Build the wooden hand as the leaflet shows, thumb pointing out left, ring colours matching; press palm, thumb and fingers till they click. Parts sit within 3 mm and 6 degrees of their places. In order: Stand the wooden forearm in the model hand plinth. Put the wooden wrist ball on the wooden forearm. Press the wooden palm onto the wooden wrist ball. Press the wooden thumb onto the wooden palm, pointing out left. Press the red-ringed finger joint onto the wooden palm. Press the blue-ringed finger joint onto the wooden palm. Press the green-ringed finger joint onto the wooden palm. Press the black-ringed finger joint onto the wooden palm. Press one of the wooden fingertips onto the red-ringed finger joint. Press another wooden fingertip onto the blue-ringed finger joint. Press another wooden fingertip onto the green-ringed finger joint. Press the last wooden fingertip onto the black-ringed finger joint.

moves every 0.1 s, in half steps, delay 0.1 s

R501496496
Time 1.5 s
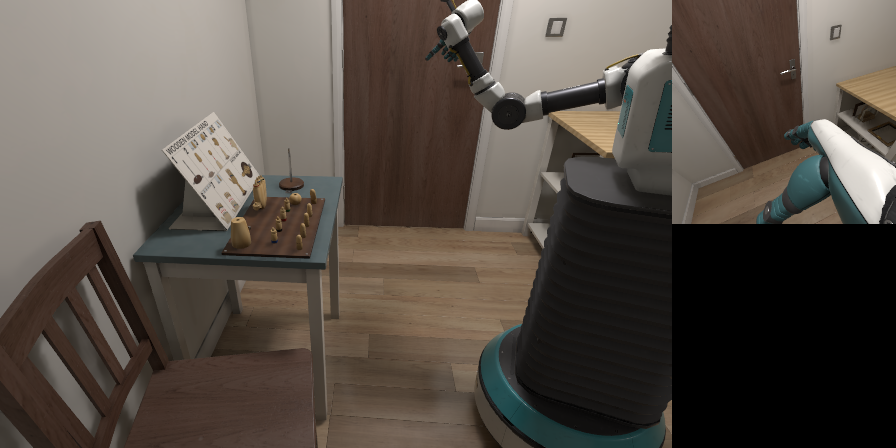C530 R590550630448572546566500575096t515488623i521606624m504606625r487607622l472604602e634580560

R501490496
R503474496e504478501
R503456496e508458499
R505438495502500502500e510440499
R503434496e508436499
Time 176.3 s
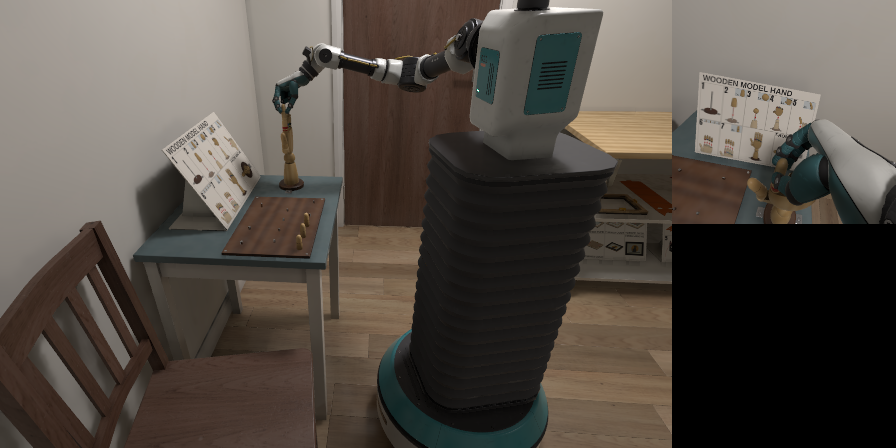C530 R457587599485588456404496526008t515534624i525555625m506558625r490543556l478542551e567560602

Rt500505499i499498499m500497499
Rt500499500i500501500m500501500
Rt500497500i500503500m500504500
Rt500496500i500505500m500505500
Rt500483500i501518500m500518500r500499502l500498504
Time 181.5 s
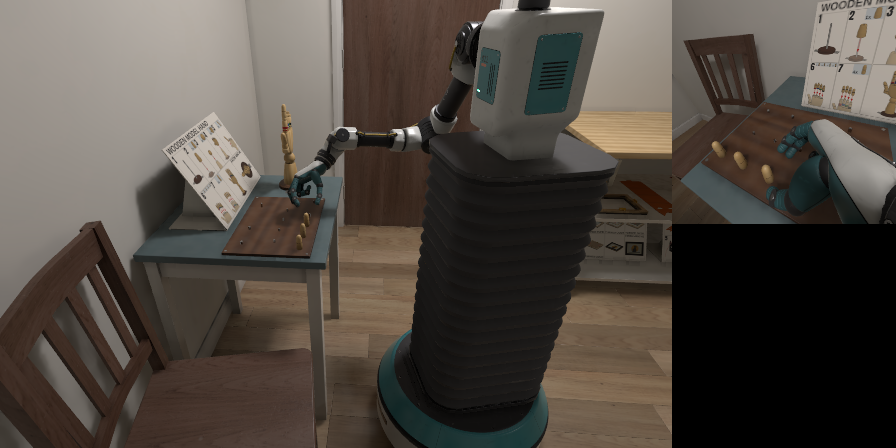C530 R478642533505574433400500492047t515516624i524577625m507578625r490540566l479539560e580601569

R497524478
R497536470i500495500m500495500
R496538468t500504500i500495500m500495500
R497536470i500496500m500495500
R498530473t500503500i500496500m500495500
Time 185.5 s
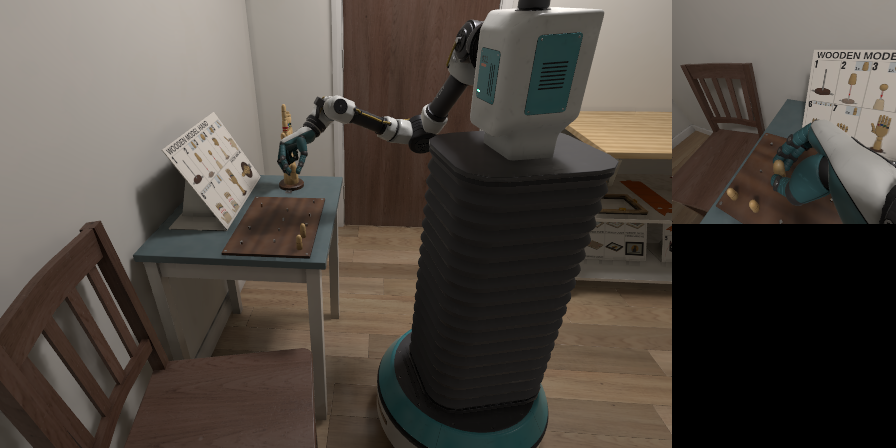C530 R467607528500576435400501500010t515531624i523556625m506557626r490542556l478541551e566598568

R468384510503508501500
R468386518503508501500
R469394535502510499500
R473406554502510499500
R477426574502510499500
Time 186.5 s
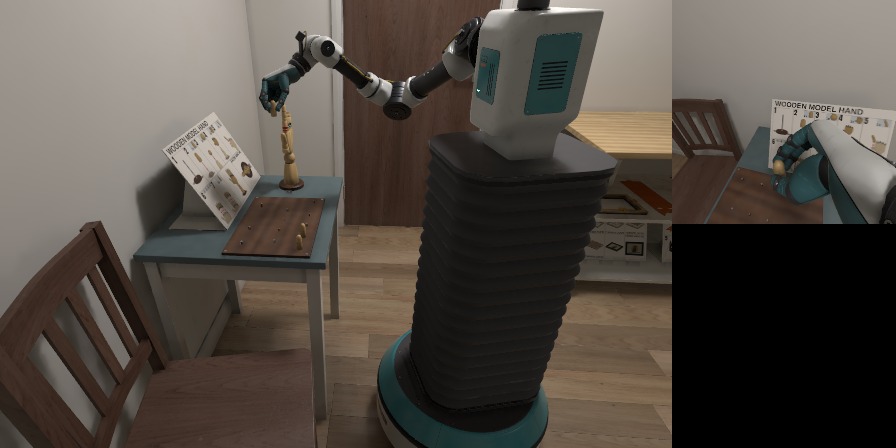C530 R455572556491578438401501515010t515531624i523556625m506557626r490543556l478542551e555573589

R495496606503508501500
R495494606503508501500
R496496608503508501500
R495496606502508499500
R497496606502506499500
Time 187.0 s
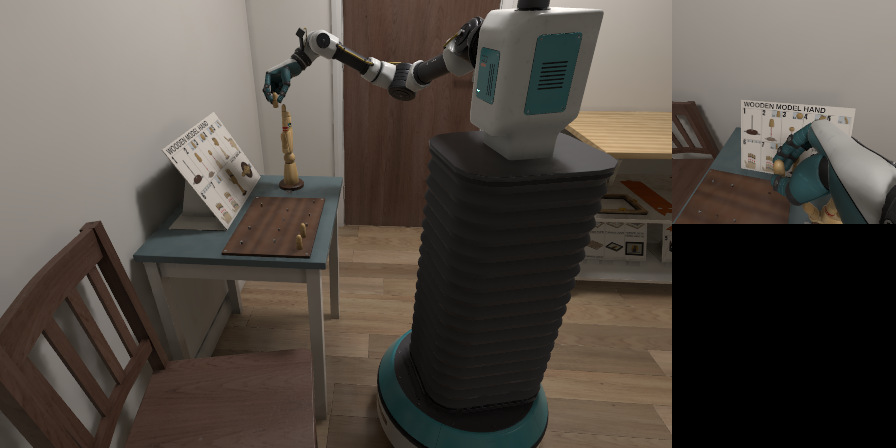C530 R453572582487579440402500521010t515531624i524556625m506557626r490543556l478542551e559562598

R495496606503506501500
R496496595503506501500
R498496580502506499500
R500496552502504499500
hold
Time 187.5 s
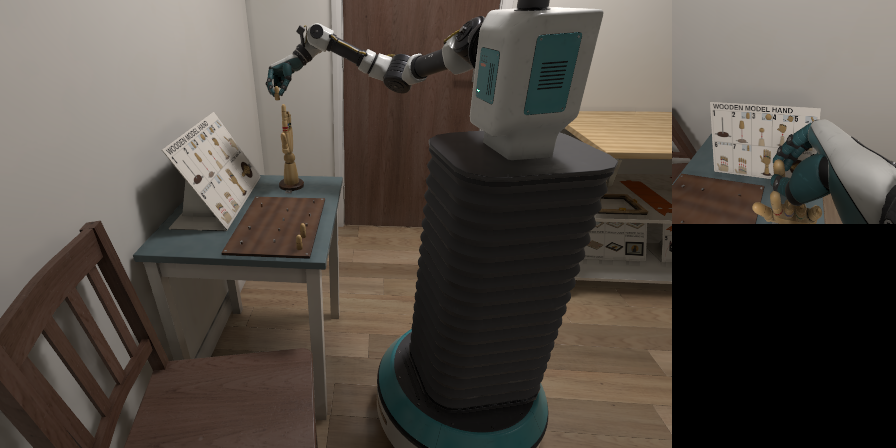C530 R451572605485579441403500526010t515531624i524556625m506557626r490543556l478542551e554558597

hold
hold
hold
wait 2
R504494499
hold
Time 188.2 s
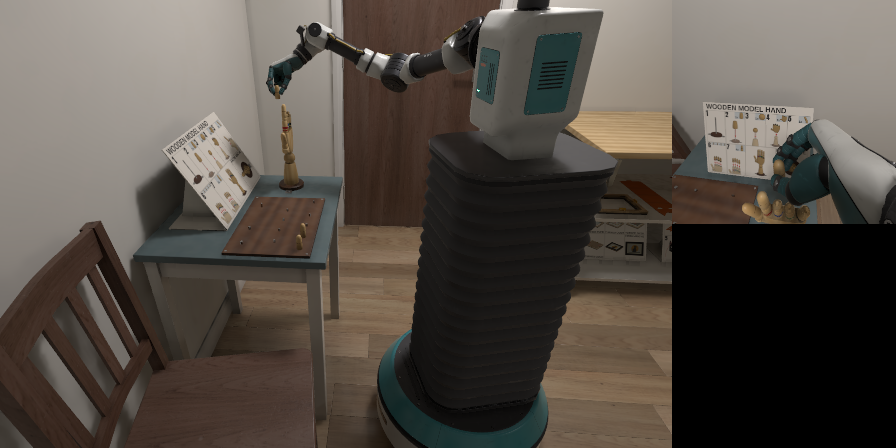C530 R451572607484580442403500526010t515531624i524556625m506557626r490543556l478542551e554558597

hold
hold
R521514493502500499500
R536532489503500497500
R540548488
R526544490
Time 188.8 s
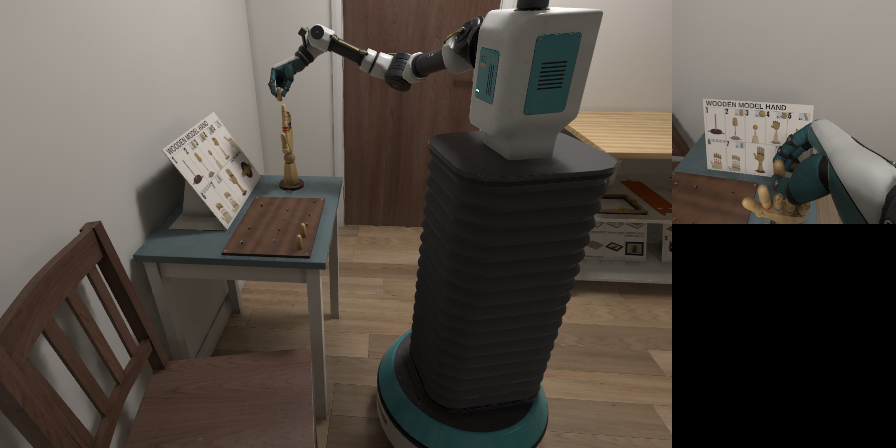C530 R455577606485581443403501526010t515531624i524556625m506557626r490543556l478542551e562557602

R513538494
R505528494
R501518497
R501512496
hold
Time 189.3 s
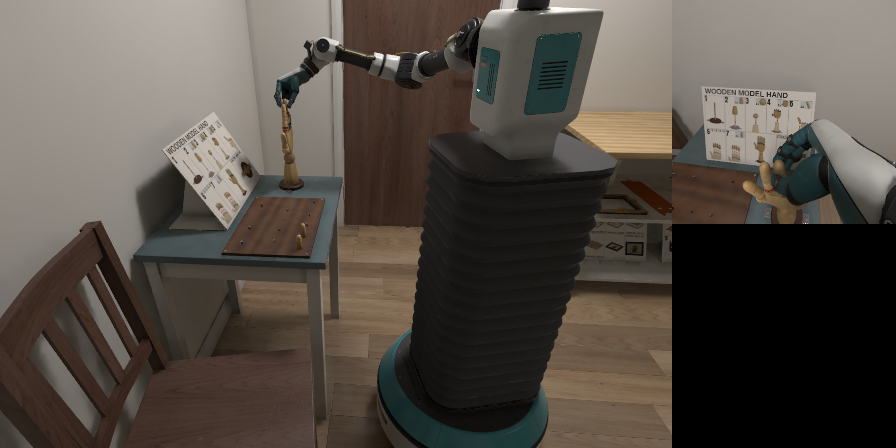C530 R457584605485581443403501526010t515532624i524556625m506557626r490543556l478542551e565558602

hold
Rt499513496
hold
hold
R503506495502500499500t500520493i498490497m499489495
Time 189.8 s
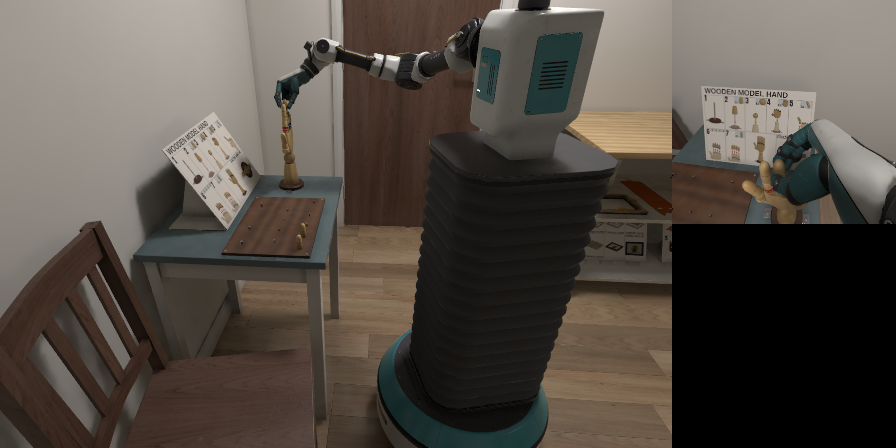C530 R457584605485581443403500526010t515532624i524556625m506557626r490543556l478542551e565558602

R502508493504500499500t500524491i498489496m499487494
R502510493t500525490i497487495m499486493
R502514493
R502518493
R502520493
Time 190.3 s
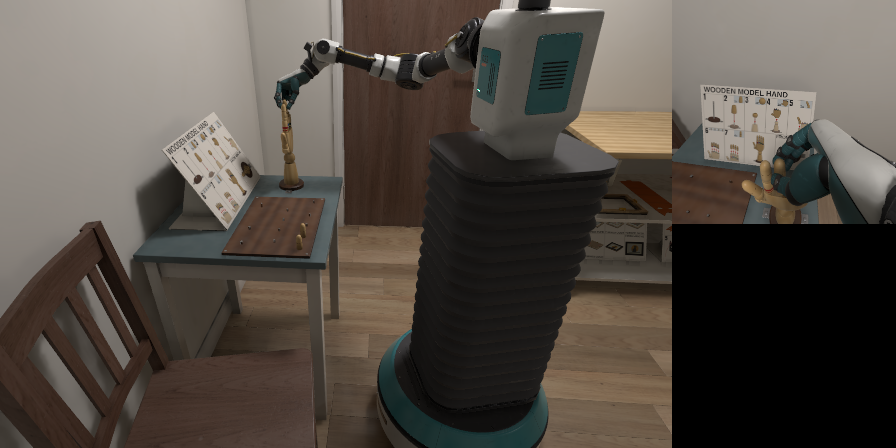C530 R457585605485582444404500526008t515533624i523556626m506556626r490543556l478542551e565558602

R502518493
hold
R503504495
R504498499
R502494499
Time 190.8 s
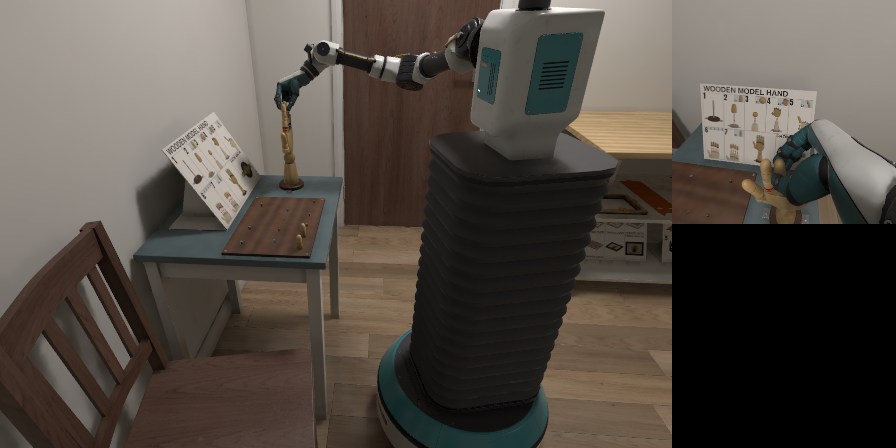C530 R457586604485582444403500526008t515533624i523556626m506557626r490543556l478542551e565559602

R502492499
R504492499
hold
hold
hold
